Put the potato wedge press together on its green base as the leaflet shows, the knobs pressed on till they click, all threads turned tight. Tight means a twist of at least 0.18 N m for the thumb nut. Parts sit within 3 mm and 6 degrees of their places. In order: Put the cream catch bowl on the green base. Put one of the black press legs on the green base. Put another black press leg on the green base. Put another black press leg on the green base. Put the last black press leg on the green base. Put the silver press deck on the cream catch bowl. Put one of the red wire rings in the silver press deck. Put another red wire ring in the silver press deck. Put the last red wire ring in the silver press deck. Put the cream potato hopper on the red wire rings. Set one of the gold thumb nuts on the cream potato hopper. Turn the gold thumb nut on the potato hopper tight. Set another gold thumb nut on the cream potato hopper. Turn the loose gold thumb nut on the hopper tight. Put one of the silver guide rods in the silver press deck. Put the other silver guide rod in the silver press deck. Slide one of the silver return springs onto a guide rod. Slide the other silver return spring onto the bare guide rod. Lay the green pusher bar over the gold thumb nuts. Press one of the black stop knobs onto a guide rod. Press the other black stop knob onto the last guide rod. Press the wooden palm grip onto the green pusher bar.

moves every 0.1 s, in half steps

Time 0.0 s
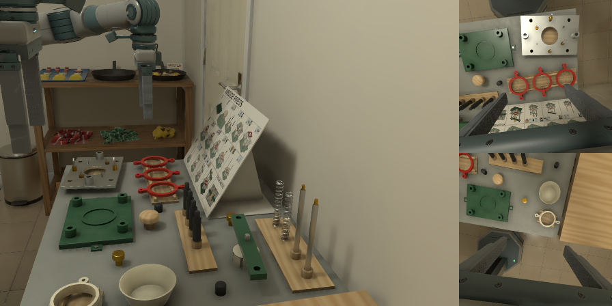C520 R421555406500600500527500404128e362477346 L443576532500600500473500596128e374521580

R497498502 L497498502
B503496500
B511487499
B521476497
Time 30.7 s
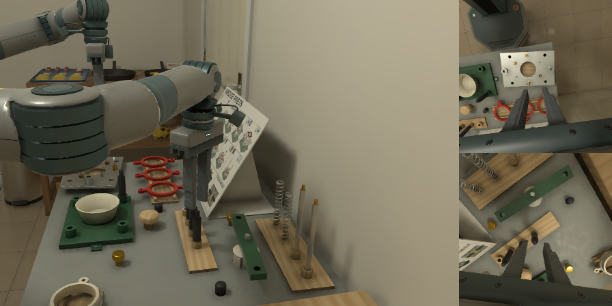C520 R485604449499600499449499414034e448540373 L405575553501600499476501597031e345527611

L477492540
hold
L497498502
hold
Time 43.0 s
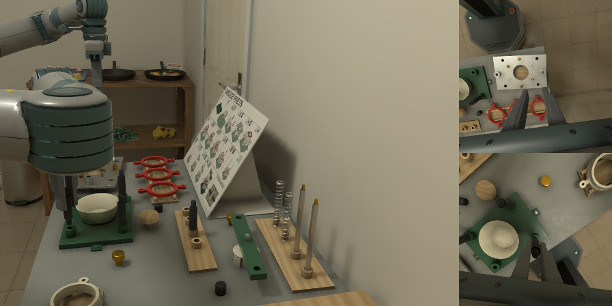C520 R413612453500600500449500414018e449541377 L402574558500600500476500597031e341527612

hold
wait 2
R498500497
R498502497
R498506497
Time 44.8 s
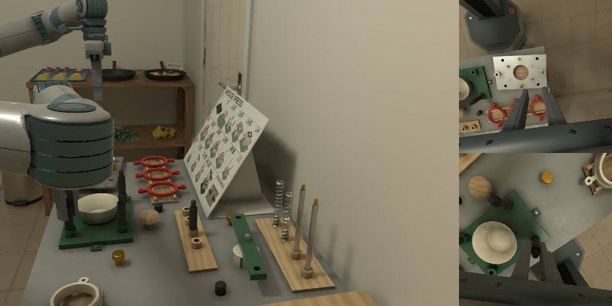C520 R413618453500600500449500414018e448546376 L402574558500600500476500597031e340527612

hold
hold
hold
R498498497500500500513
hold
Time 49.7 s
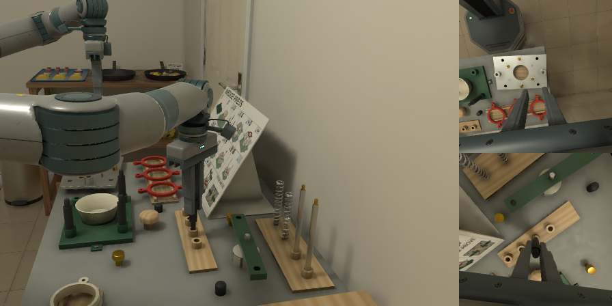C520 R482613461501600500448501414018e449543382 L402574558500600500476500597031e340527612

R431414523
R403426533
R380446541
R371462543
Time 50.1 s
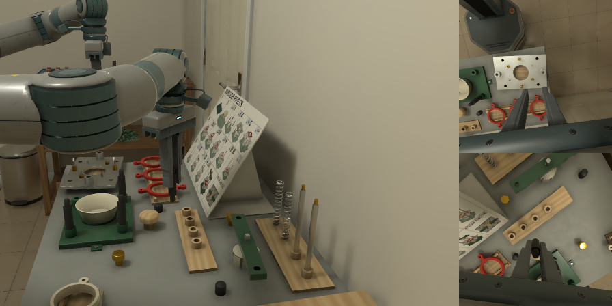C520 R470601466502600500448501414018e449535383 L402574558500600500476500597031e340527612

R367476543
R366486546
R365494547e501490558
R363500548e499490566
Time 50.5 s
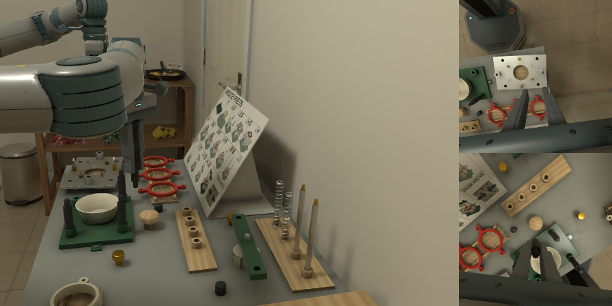C520 R443597476502600500448501414018e449533391 L402574558500600500476500597031e340527612

R364506545
R365512544
R367520543
R374530543
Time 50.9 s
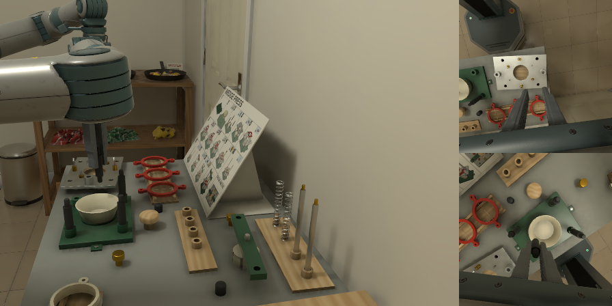C520 R419599484502600500448501415018e449532405 L402574558500600500476500597031e341527612

R397542534
R425550525
R456554511
R481550504501498502500
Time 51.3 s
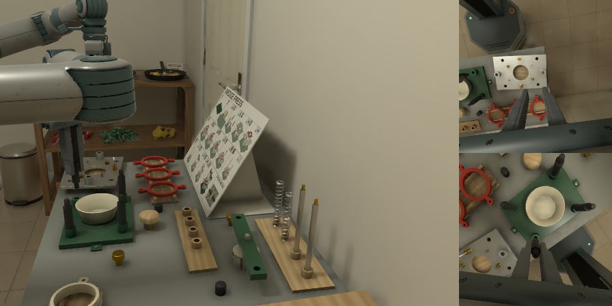C520 R404607490501600499448500415018e447537417 L402574558500600500476500597031e341527612

R496532498
R499514498
hold
hold
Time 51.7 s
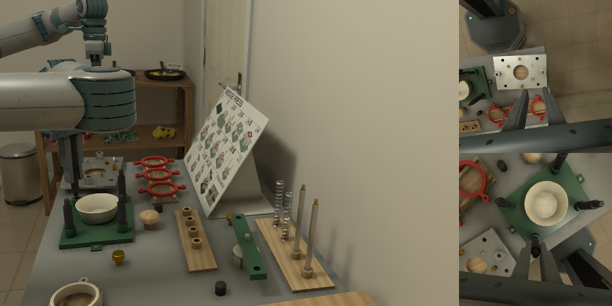C520 R404612490501600500449500414018e447541417 L402574558500600500476500597031e341527612

hold
hold
R501500497
R501504497500502500500
R501508497
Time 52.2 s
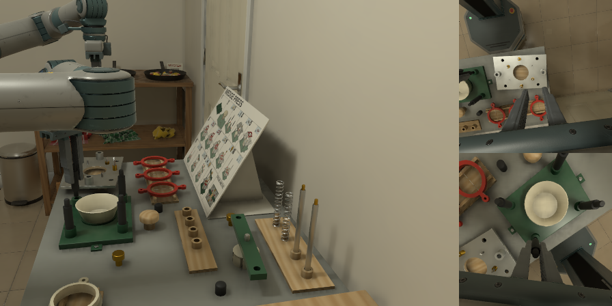C520 R404612490501600500449500414018e447541417 L402574558500600500476500597031e341527612

R498510497
R498510497
R498510497
R499510498
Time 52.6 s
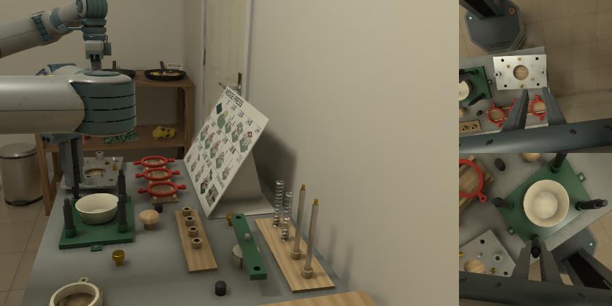C520 R404615490501600500448500414018e447542417 L402574558500600500476500597031e341527612

R499510498
R499510498
R499510498
R499510498
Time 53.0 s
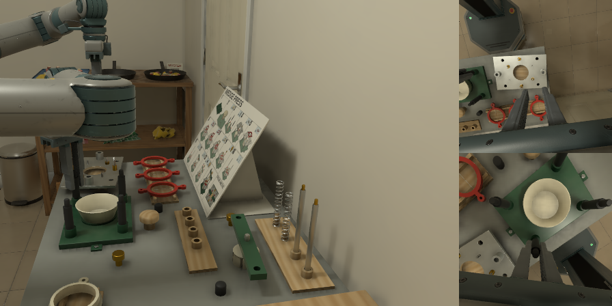C520 R404617490501600500448500414018e447544417 L402574558500600500476500597031e341527612

R499508498
hold
R498502497
hold
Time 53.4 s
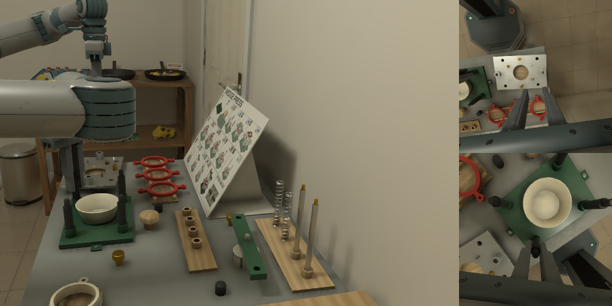C520 R404618490501600500448500414018e447545417 L402574558500600500476500597031e341527612

hold
R499498498
R499498498500500500513
hold
hold
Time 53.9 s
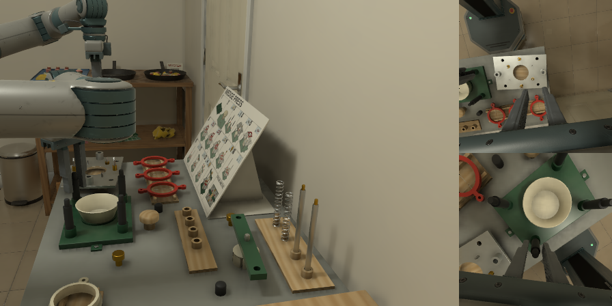C520 R404618490501600500448500414031e447545417 L402574558500600500476500597031e341527612

hold
R499494498 L498500497500502500500
R499474498 L503514491500516500500
R499452498 L509530484500534500500
R499432498 L515548475500558500500
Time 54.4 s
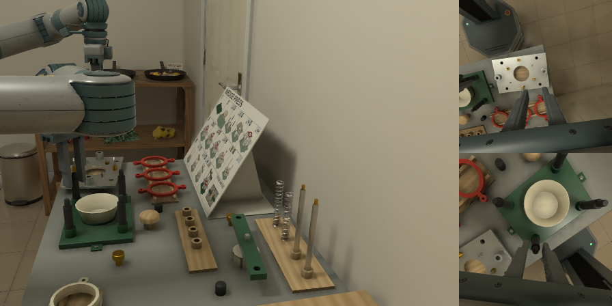C520 R404613490501600500448500415031e447542417 L403578556500600500489500599031e342528612

R500424490 L520558472500576500508
R513426462 L520562469499588498500e530528494
R528430427 L520562472499592498509e529524492
R542436396 L517560471499592498500
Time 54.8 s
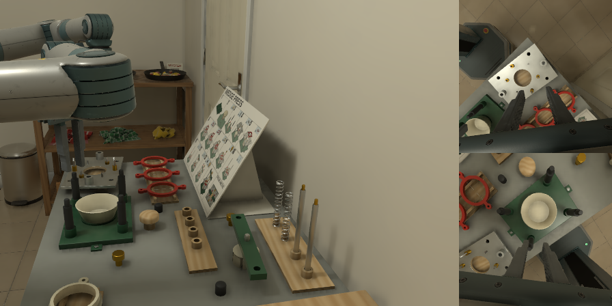C520 R407600482501600500448500414031e448534411 L407590552500600499542501591048e347533611

R547444378e510466359 L517560471502592499508
R550448371e502470348 L518562470502592499500
R550452368e491474346 L518564473500592500500
R552454367 L518566473499592498500
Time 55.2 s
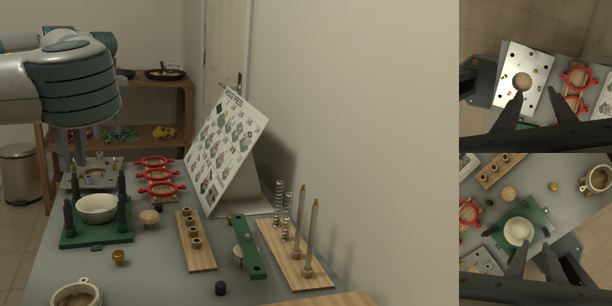C520 R416591459501600501448501414031e449528384 L410601547499600500585501553056e353538609

R553456366 L517566476499586498500
R553458366 L516562477499568498500
R553458366 L512554482500546500500
R552460364e442498356 L505534489502524499500
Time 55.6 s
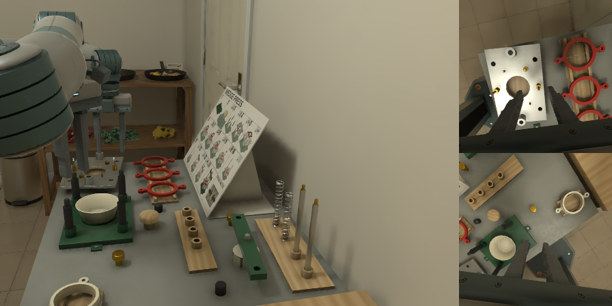C520 R426583436500600501448501414031e442527356 L413613543499600499599501516056e357545607

R552462364e433498361 L501514494
R552464364
R553464366
R553468369
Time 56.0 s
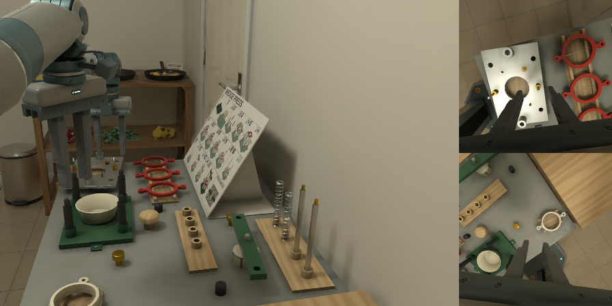C520 R436577411500600501448501414031e429527331 L413614543500600500599500514056e358546607

R550474376
R541484397
R530494421
R517498457
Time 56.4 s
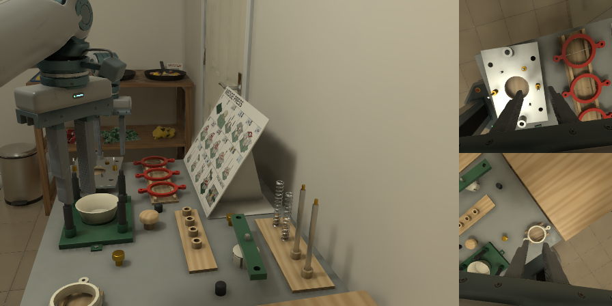C520 R442574395500600501448501414031e417530317 L413614543500600500599500514056e358546607

R507500483e490498490
R501498497
hold
hold
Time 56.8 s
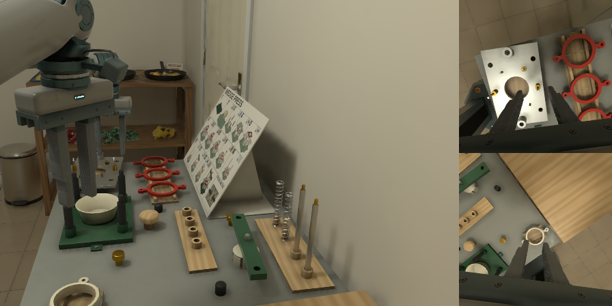C520 R443574392500600500448500414031e415530315 L413614543500600500599500514056e358546607

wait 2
R497500502 L498498501
R498500504
hold
L498498501
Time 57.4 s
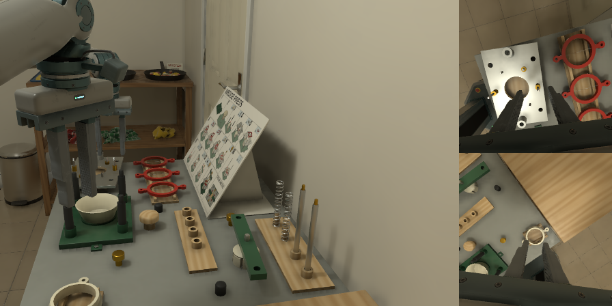C520 R443574393500600500448500414031e416530316 L413613543500600500599500514056e358546607

hold
hold
L498518501
L500538500
L500560500
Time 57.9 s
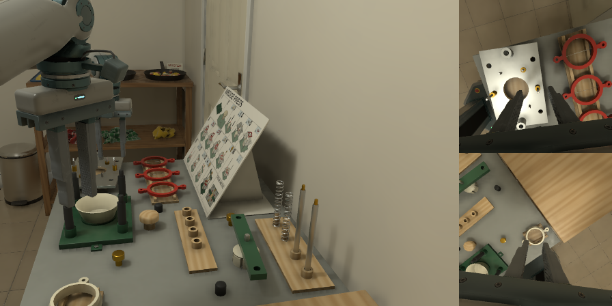C520 R443574393500600500448500414031e416530316 L414615543500600500599500514056e358547607

L500568500
L498562501
L497548499499500498500
L497528499
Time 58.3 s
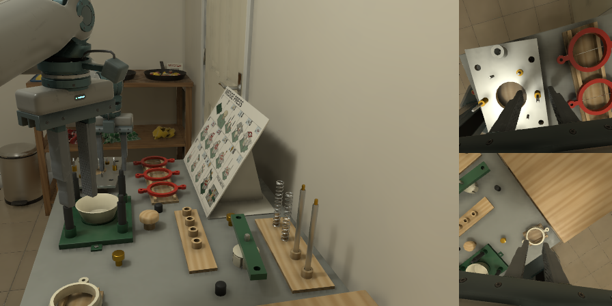C520 R444574393500600500448500414031e416530316 L414628543500600500599500514056e358553607

L497512499
hold
L498500501500500500472
hold
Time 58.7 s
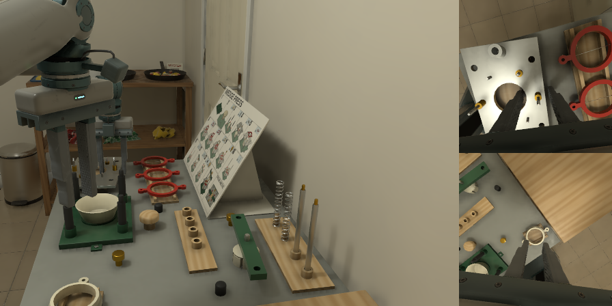C520 R443574393500600500448500414031e416530316 L414629543500600500599500514051e357554607

hold
hold
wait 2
L499474498e506484498
L500446493e511472498
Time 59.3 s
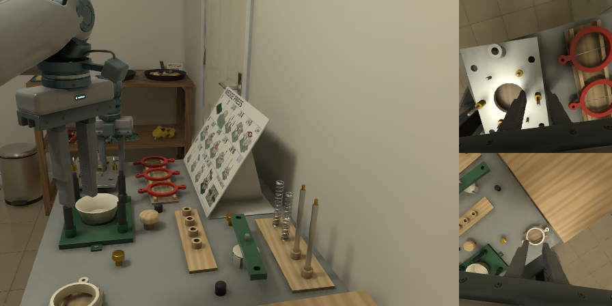C520 R444574393500600500448500414031e416530316 L414629543500600500599500514040e357553607

L502410474500498500500e526456492
L505386451499496503500e546452483
L512386422499494503500e574446466
L517398398
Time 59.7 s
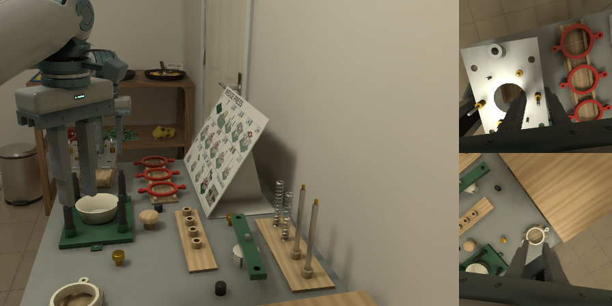C520 R443574393500600500448500414031e416530316 L415610534501600499599500517040e364545604

L520420382500496500500
L522434373500496500500
L520450367498494501500
L522462363499494503500
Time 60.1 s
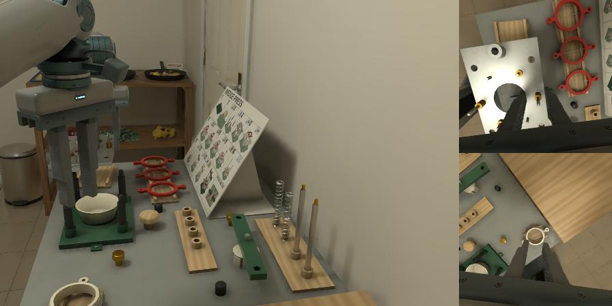C520 R444574393500600500448500414031e416530316 L420599511501600500598499520040e383538591

L523474360
L523484360498496501500e596486390
L521498364498496501500e587496387
L519510375498496501500e572504397
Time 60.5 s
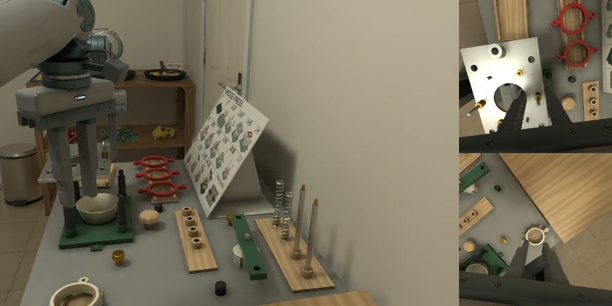C520 R444574393500600500448500414031e416530316 L424598486501600500597499524040e401535570

L512526409e550518422
L506534445e529524451
L500526478e512524479
Le502512496
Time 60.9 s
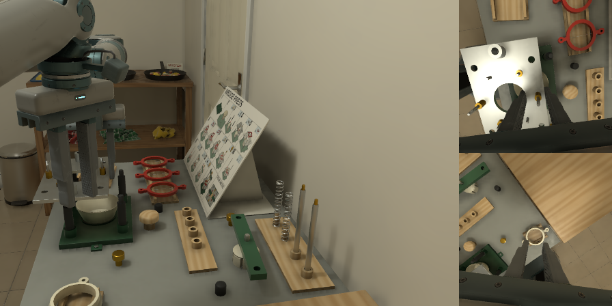C520 R444574393500600500448500414031e416529316 L426604476501600500597499524040e408538559

hold
hold
hold
L497494499498500504500
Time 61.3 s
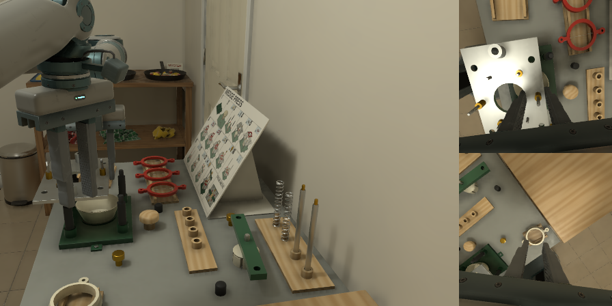C520 R444574393500600500448500414031e416531316 L426604476501600500597499524040e408539559

hold
L505496504
L518496509499500503500
L532498512
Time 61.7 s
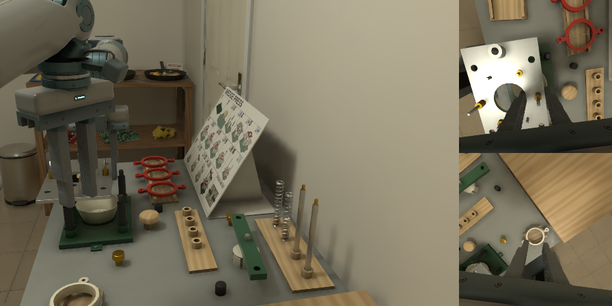C520 R444575393500600500448500414031e416531316 L428604476500600499597500524040e408539559

L545500515499498503500
L543504514
L532504512
L516504506
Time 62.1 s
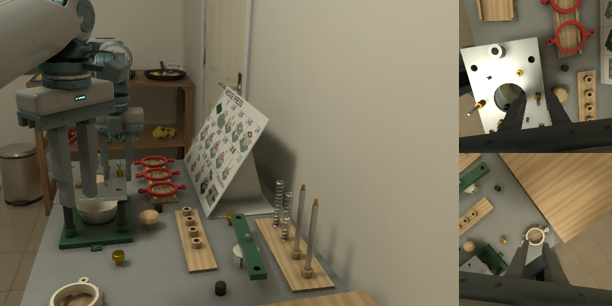C520 R444575393500600500448500414031e416531316 L435605478499600499597501525040e408541559

L505506504
L498508501
L497508502
L497506502
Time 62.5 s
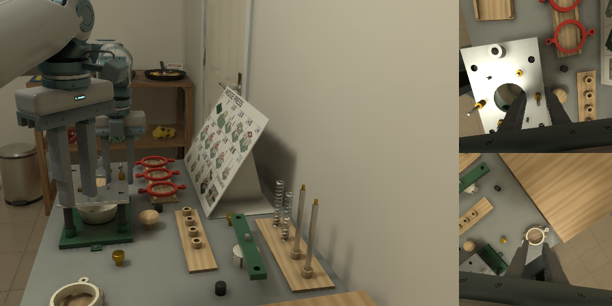C520 R444575393500600500448500414031e416531316 L436608479500600499597500525040e408542559

hold
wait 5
L496494501
hold
hold
